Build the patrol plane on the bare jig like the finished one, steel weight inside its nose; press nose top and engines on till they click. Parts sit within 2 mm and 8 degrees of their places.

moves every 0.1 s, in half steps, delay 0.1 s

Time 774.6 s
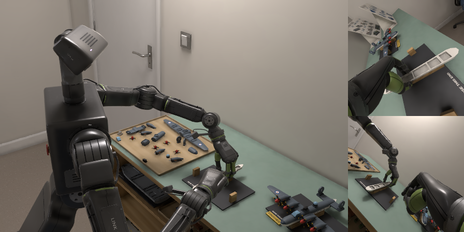C527 R535700520529577557536436568000t521544580i518547624m506544574r490540566l478538559e471690415 L551725576499600498438501579022t515472625i524435626m507435625r490458556l478459551e469663624

L497502501
L498504499e503496497
L498506499
L497504501
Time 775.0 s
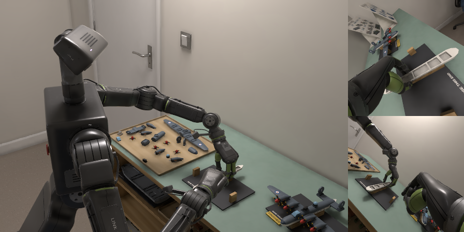C527 R535700520529577557536436568000t521544580i518547624m506544574r490540566l478538559e471690415 L551726576498600497438501579022t515472625i524435626m507435625r490458556l478459551e470663624

L497502501500498500500
hold
hold
hold
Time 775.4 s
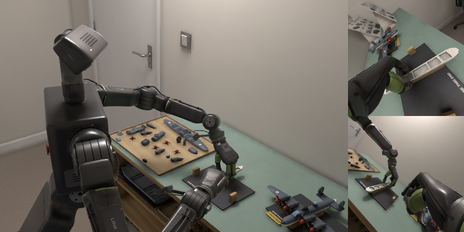C527 R535700520529577557536436568000t521544580i518547624m506544574r490540566l478538559e471690415 L551727576498600497437501578024t515473625i524435626m507434626r490458556l478459551e469663624

hold
Lt502485496i499508498m499507498
Lt500499500i500501500m500501500
Lt500502500i500498500m500498500
Lt500504500i500496500m500496500
Lt500509499i500490499m500490499r500501502l500501501
Lt500520499i500480499m500479499l501503503
Lt500516500i500484500m499484500r500501506l501502505
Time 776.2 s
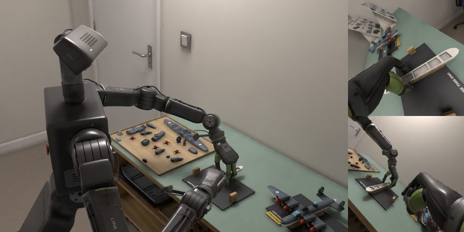C527 R535700520529577557536436568000t521544580i518547624m506544574r490540566l478538559e471690415 L551727576498600497437501578045t515483624i524423625m507423625r490459558l478460552e469663624

Lt500509500m499491500r500501504
hold
Lr500500502l500500502
hold
Lr500500502l500500502
L498494499r500500502
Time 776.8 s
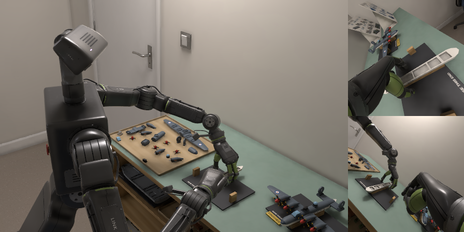C527 R535700520529577557536436568000t521544580i518547624m506544574r490540566l478538559e471690415 L551727576498600497437501578064t515492624i524414626m506414625r490460563l478461558e469663624

L498488499r500500502l501500502
L497480503r500500502
L494472511500496500500
L489472526500490500500
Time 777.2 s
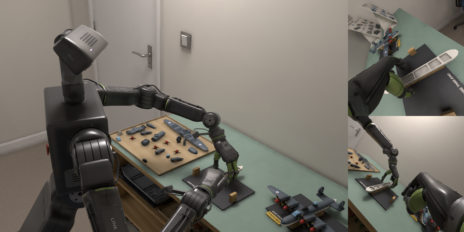C527 R535700520529577557536436568000t521544580i518547624m506544574r490540566l478538559e471690415 L550723577498600497437501577064t515492624i524414626m506414625r490460566l479461559e469661626

L480480548500480500500
L471490574500468500500
L461494601501458498500
L455498618501452498500e424476564
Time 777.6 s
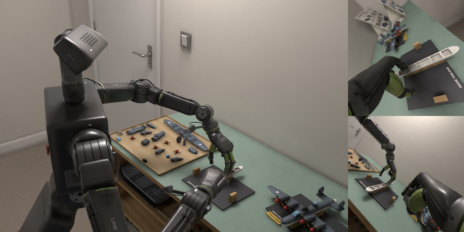C527 R535700520529577557536436568000t521544580i518547624m506544574r490540566l478538559e471690415 L545721592499600497421501562064t515492624i524414626m506414625r490460566l479461559e458658636

L451500623500448500500
L453496623500448500500
L453498623502448501500
L453498623502446501500
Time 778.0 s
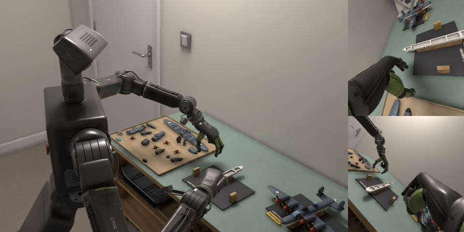C527 R535700521529577557535436568000t521544580i518547624m506544574r490540566l478538559e471690415 L536721619500600498404501527064t515492624i524414626m506414625r490460566l479461559e441654647

L453498623502446501500
L453498623502446501500e442484519
L453498623502446501500e452486515
L453496623502448501500e460488511
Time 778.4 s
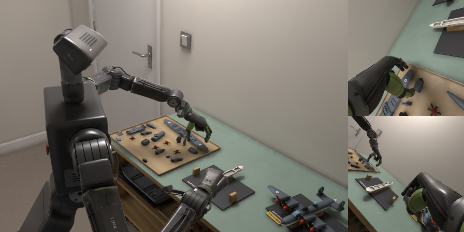C527 R535699521529577557536436568000t521544580i518547624m506544574r490540566l478538559e471690415 L526721646500600499401500487064t515492624i524414626m506414625r490460566l479461559e429651652

L454498621502448501500
L457498612502452501500
L463500595502458501500
L472504571504470501500
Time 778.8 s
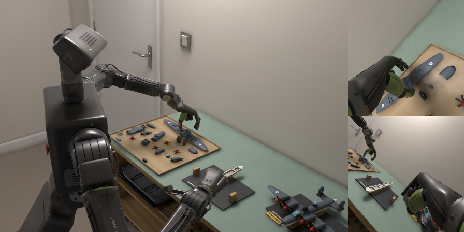C527 R535700521529577557536436568000t521544580i518547624m506544574r490540566l478538559e471689415 L517721670500600499412500453064t515492624i524414626m506414625r490460566l479461559e422650653

L484510543502482501500
L492514521502490501500
L496512505
hold
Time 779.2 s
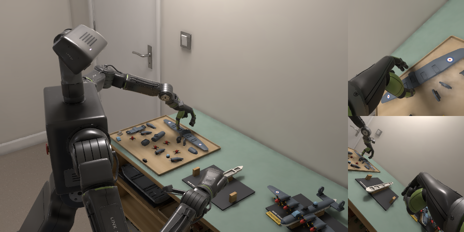C527 R535700521529577557536436568000t521544580i518547624m506544574r490540566l478538559e471690415 L515724677500600500416500445064t515492624i524414626m506414625r490460566l479461559e423652653

L499500497
hold
R499498497
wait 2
L499496497
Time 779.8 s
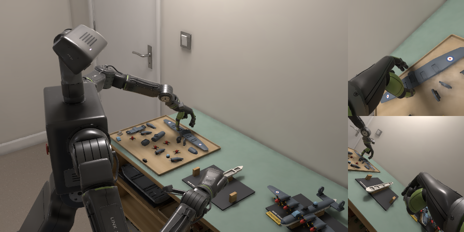C527 R535700521529577557536436568000t521544580i518547624m506544574r490540566l478538559e471689415 L515725677499600500416500445064t515492624i524414626m506414625r490460566l479461559e423652653

L499496496
L501496496
hold
L499496497
hold
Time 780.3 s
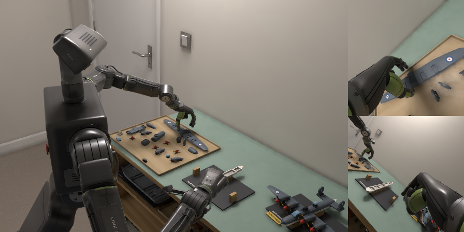C527 R535700521529577557536436568000t521544580i518547624m506544574r490540566l478538559e471689415 L516725676500600500416500445064t515492624i524414626m506414625r490460566l479461559e423652653

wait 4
L499500497
L499504497499498497500
L499512497
L499518497
L499522497
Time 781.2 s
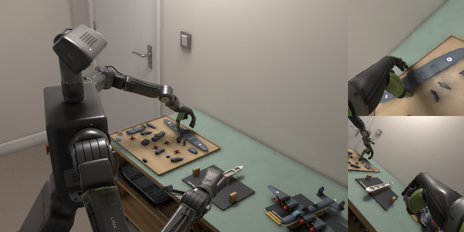C527 R535699521529577557536436568000t521544580i518547624m506544574r490540566l478538559e471689415 L516726676501600500417500445064t515492624i524414626m506414625r490460566l479461559e423652653

L499520497
L499514497
L499506497
L498500499
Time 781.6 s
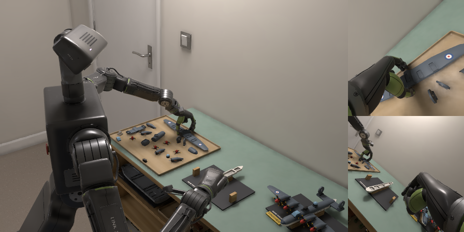C527 R535700521529577557536436568000t521544580i518547624m506544574r490540566l478538559e471689415 L516731676501600500417500445064t515492624i524414626m506414625r490460566l479461559e424654652

hold
L499498497
hold
Lt500495500i499504500m500505500
hold
Lt500495500i500504500m500505500
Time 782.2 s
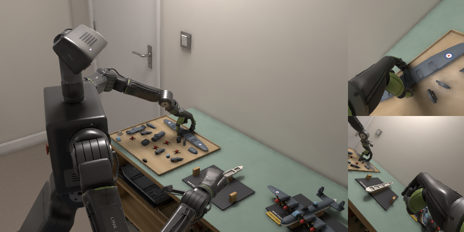C527 R535700521529577557536436568000t521544580i518547624m506544574r490540566l478538559e471689415 L516731676501600500417500445059t515490624i524416626m506416625r490460566l479461559e424654652

Lt500496500i500504500m500505500
Lt500496500i500504500m500505500
Lt500496500i500505500m500505500
Lt500501500i500505500m500499500
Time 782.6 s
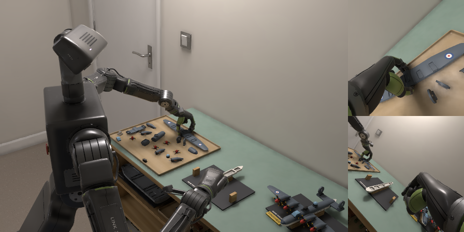C527 R535699521529577557536436568000t521544580i518547624m506544574r490540566l478538559e471689415 L516731676501600500417500445050t515486624i524421626m506422625r490460566l479461559e424654652

Li500502500m500499500
Lt501487498i499506499m500506498r500500499l500500499
Lt502472495i499512498m500514497r500500497l500500498
Lt503463490i499517496m499517495l501500497
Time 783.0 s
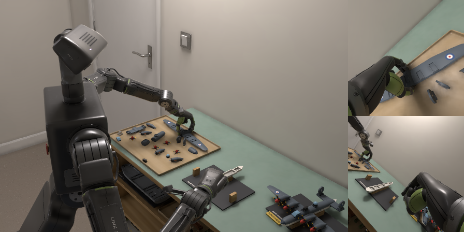C527 R535699521529577557536436568000t521544580i518547624m506544574r490540566l478538559e471689415 L516731676501600500417500445049t515486624i524423626m506422625r490460566l479461559e424654652

Lr500500497
Lt503463489i498519496m499518495r500500497l501499497
hold
Lr500500497l500500498
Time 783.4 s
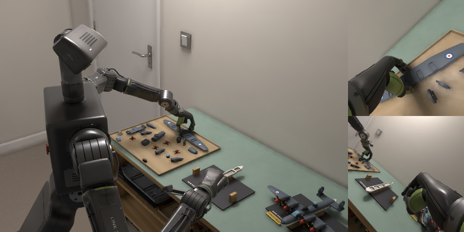C527 R535699521529577557536436568000t521544580i518547624m506544574r490540566l478538559e471689415 L516731676501600500417500445046t515484624i524423625m506423625r490460562l479461555e424654652

L498496499r500499497l500500498
L498490499
L498480499
L499462497t503464489r500499498l500499498
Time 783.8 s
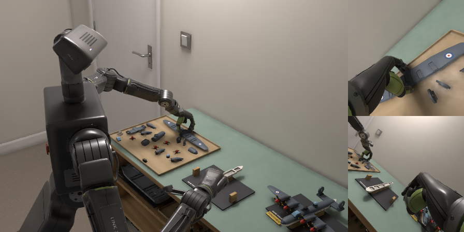C527 R535700521529577557536436568000t521544580i518547624m506544574r490540566l478538559e471689415 L516730676501600500417500445045t515484624i523423625m506423625r490459559l479460553e424654652

L499450496e492476505
L502442482
L509442465r500499499l500499499
L516454438500498500500
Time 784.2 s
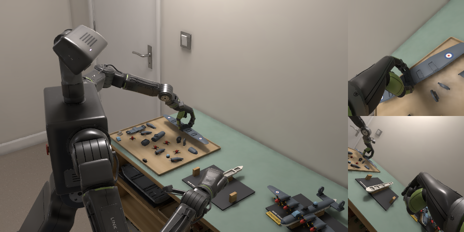C527 R535700521529577557536436568000t521544580i518547624m506544574r490540566l478538559e471690415 L516720674501600500417501445045t515484624i523423625m506423625r490458557l478459551e422649653

L521472414
L527486386500498500500
L530494370500498500500
L533498363499496502500e560510486
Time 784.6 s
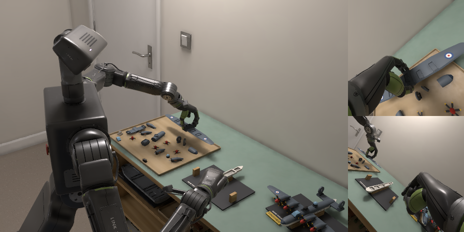C527 R535699521529577557536436568000t521544580i518547624m506544574r490540566l478538559e471690415 L520715658501600500418501443045t515484624i523423625m506423625r490458556l478459551e424650653

L533496363e573510480
L535496362500498500500e578516473
L533500363500498500500e586522463
L533498363500498500500e591520454
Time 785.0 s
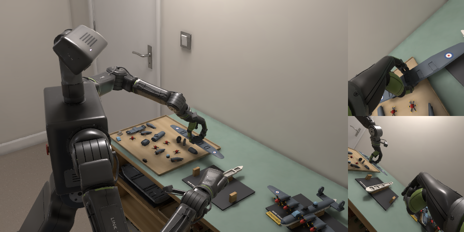C527 R535699521529577557536436568000t521544580i518547624m506544574r490540566l478538559e471689415 L528715625500600500419500441045t515484624i523423625m506423625r490458556l478459551e443654647

L530498364499498502500e595522443
L532496365499498502500e594520434
L531498367500498500500e594516423
L530498370e584514420
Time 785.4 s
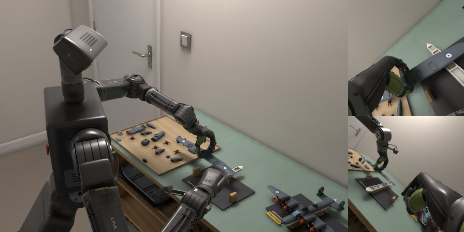C527 R535700520529577557536436568000t521544580i518547624m506544574r490540566l478538559e471689415 L535715596499600500420499440045t515484624i523423625m506423625r490458556l478459551e463658633

L528498382500498500500e575514417
L522498406e555510431
L514498433500500500500
L507500464
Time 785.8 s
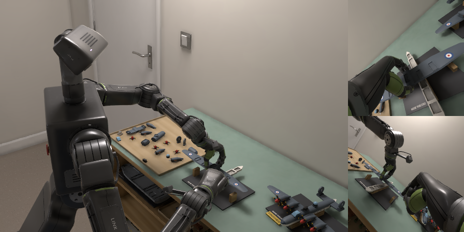C527 R535700520529577557536436568000t521544580i518547624m506544574r490540566l478538559e471689415 L541715572499600500421499439045t515484624i523423625m506423625r490458556l478459551e475660618

L501506485
L499512497
L497518501
L497516501
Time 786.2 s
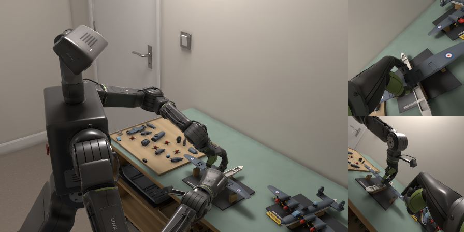C527 R535700520529577557536436568000t521544580i518547624m506544574r490540566l478538559e471690415 L541717569499600500421499439045t515484624i523423625m506423625r490458556l478459551e476661616

L497510501
hold
hold
hold
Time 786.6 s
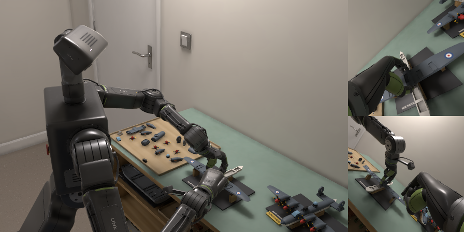C527 R535700520529577557536436568000t521544580i518547624m506544574r490540566l478538559e471689415 L541720569499600500421500439045t515484624i523423625m506423625r490458556l478459551e476663616

hold
Lt502464489r499499499
L497498503
hold
L497498503
hold
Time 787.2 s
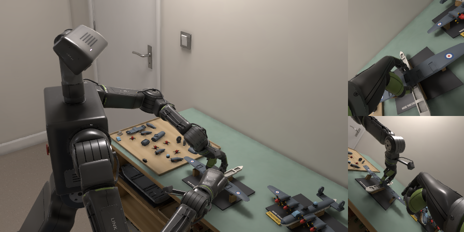C527 R535700520529577557536436568000t521544580i518547624m506544574r490540566l478538559e471689415 L541720569499600500421500439045t514484624i523423625m506423625r490457556l478459551e476663616

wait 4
L497500501
L496502501501498498500
L496504499
L498504499
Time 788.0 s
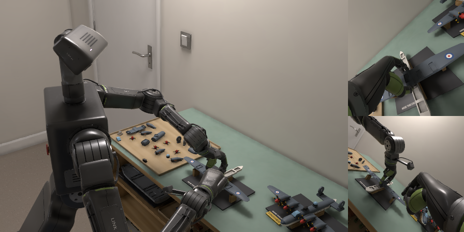C527 R535700520529577557536436568000t521544580i518547624m506544574r490540566l478538559e471689415 L541720569500600500421500439045t514484624i523423625m506423625r490457556l478459551e476663616

L497504501
L497504501
L497506501
L497506501
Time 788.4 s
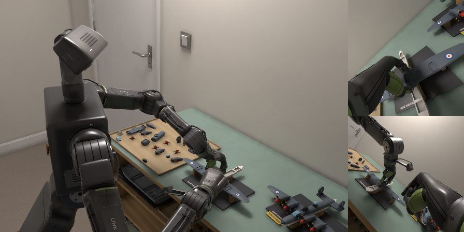C527 R535700520529577557536436568000t521544580i518547624m506544574r490540566l478538559e471689415 L541722569500600501421500438045t514484624i523423625m506423625r490457556l478459551e475664615

L497506501
L497506501
hold
hold
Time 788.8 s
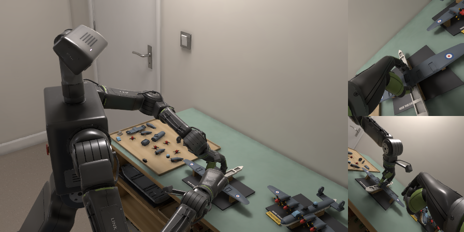C527 R535700520529577557536436568000t521544580i518547624m506544574r490540566l478538559e471689415 L541723569500600501421500438045t514484624i523423625m506423625r490457556l478459551e475665615

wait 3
Lt501481497i499510499m500510498
Lt499500500i500501500m500501500
Lt500502500i500498500m500498500
Lt500504500i500496500m500496500
Lt501508500i500491500m500491500r500501502l500501501
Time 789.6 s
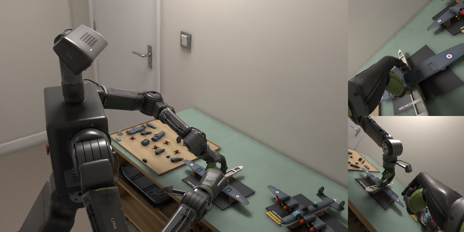C527 R535700520529577557536436568000t521544580i518547624m506544574r490540566l478538559e471689415 L541723569500600501421500438050t514486624i523421626m506421625r490457556l478459551e475665615

Li500493500r501504503l501502505
Lt501503500i500497500m500497500r500501505l500501504
Lt500499500i500501500m500501500r500501503
Lr500499505l501501504
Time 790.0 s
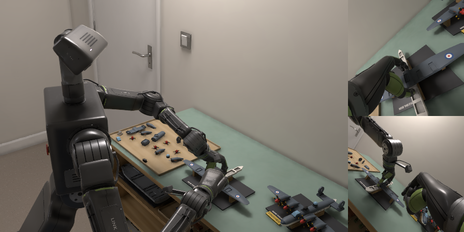C527 R535700520529577557536436568000t521544580i518547624m506544574r490540566l478538559e471689415 L541723569500600501421500438063t515492625i523415626m506414625r490459560l478460555e475665615

Ll501501504
L497494501l501501504
L497488501r500500502
L496478505
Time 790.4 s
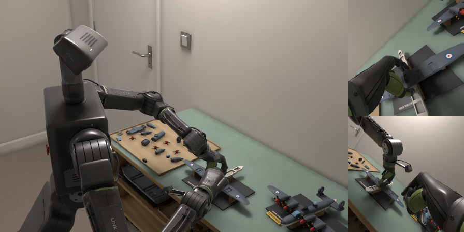C527 R535700520529577557536436568000t521544580i518547624m506544574r490540566l478538559e471689415 L541723569500600501421500438061t515491625i523415626m506415626r490459564l479461559e475665615

L492468510500502500500
L485468524500508500500r500501501e486476533
L474474544500516500500e470476553
L458484568500522500500e445480576
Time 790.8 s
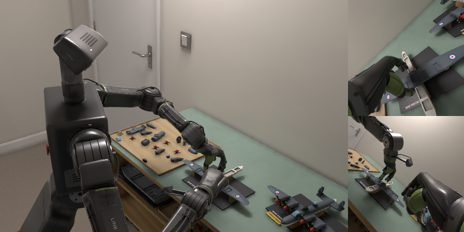C527 R535700520529577557536436568000t521544580i518547624m506544574r490540566l478538559e471689415 L539717572500600501419501442061t515491625i523415626m506415626r490460566l479461560e474662619

L446492589498530499500e417478593
L439498603498534499500
L433500608499538502500
L433500608499538502500
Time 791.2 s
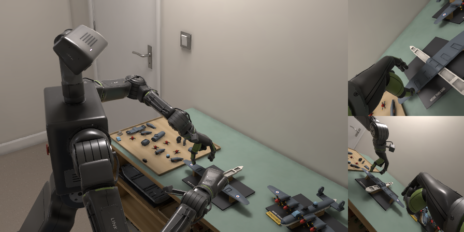C527 R535699520529577557535436568000t521544580i518547624m506544574r490540566l478538559e471690415 L526716595500600501406500465061t515491625i523415626m506415626r490460566l479461560e451656642

L435498608500538500500
L435498608500538500500e372462547
L435498608497538501500e380458533
L436496605498536499500
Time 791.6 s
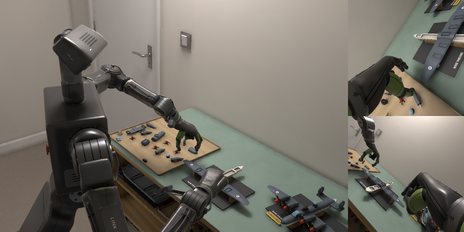C527 R535699520529577557536436568000t521544580i518547624m506544574r490540566l478538559e471689415 L513716618500600500400500493061t515491625i523415626m506415626r490460566l479461560e423648653

L440496600500534500500
L444498597500534500500
L445498593500534500500
L446498591500532500500
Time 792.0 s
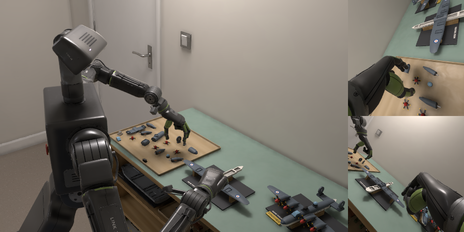C527 R535699521529577557536436568000t521544580i518547624m506544574r490540566l478538559e471690415 L501716639500600500402500517061t515491625i523415626m506415626r490460566l479461560e406644654

L446500591502532501500
L443502592502534501500
L444506588500534500500
L450514580498532499500
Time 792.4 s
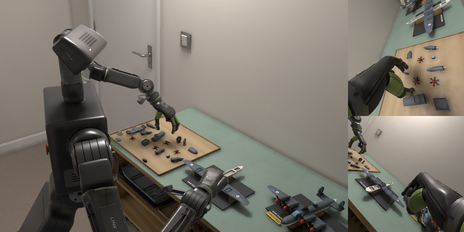C527 R535699521529577557536436568000t521544580i518547624m506544574r490540566l478538559e471690415 L489717660500600500408500540061t515491625i523415626m506415626r490460566l479461560e400643653

L461522560500526500500
L475530540502518501500
L486526520
L494516506
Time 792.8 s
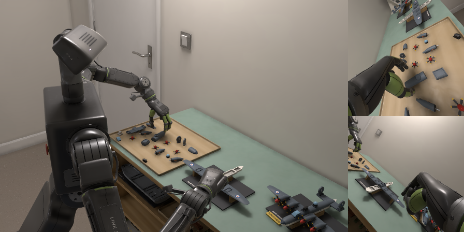C527 R535700521529577557536436568000t521544580i518547624m506544574r490540566l478538559e471690415 L483723670500600500414500552061t515491625i523415626m506415626r490460566l479461560e403646654

L499506497500502500500
hold
L499498497
hold
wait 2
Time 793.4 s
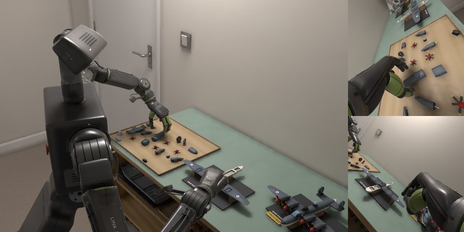C527 R535699521529577557536436568000t521544580i518547624m506544574r490540566l478538559e471690415 L483725670500600499415500552061t515491625i523415626m506415626r490460566l479461560e404646654

L499496497
L499496496
hold
L499496496
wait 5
L499500497
L501502498
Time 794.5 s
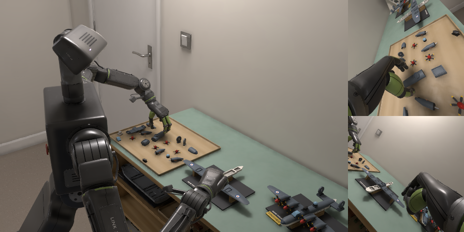C527 R535699521529577557536436568000t521544580i518547624m506544574r490540566l478538559e471690415 L483725670500600499415500552061t515491625i523415626m506415626r490460566l479461560e404646654

L501508498
L501514498
L501518498
L499520497
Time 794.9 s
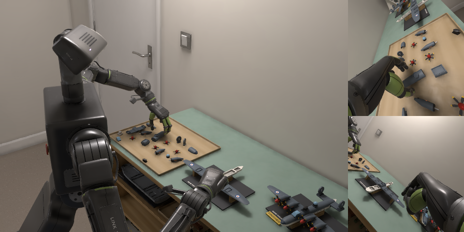C527 R535699521529577557536436568000t521544580i518547624m506544574r490540566l478538559e471690415 L484727670500600499415500552061t515491625i523415626m506415626r490460566l479461560e405647654

L499520497499500497500
L499516497
L499510497500500500500
L499504497e506494500
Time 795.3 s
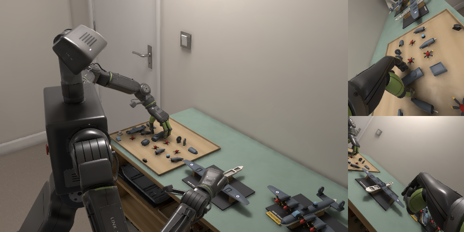C527 R535700521529577557536436568000t521544580i518547624m506544574r490540566l478538559e471690415 L484732669501600499415502552061t515491625i523415626m506415626r490460566l479461560e407649654

hold
hold
hold
hold
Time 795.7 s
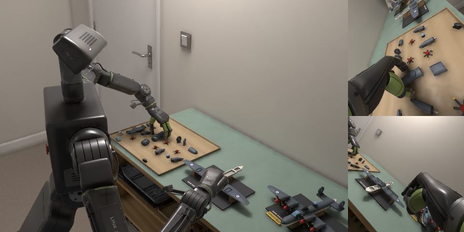C527 R535700521529577557536436568000t521544580i518547624m506544574r490540566l478538559e471689415 L484732669501600499415501552061t515491625i523415626m506415626r490460566l479461560e407648654

Lt500496500i500504500m500505500
hold
Lt500496500m500505500
Lt500496500i500505500m500505500
Lt500496500m501505500
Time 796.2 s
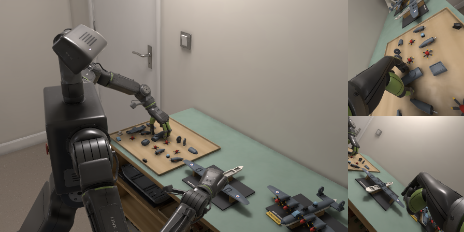C527 R535700521529577557536436568000t521544580i518547624m506544574r490540566l478538559e471689415 L484732669501600499415501552052t515487625i523419626m506421626r490460566l479461560e407648654

Lt500496500i500505500m501505500
Lt500496500i500506500m500505500
Lt500496500i500506500m500506500
Lt500496500i500506500m500506500
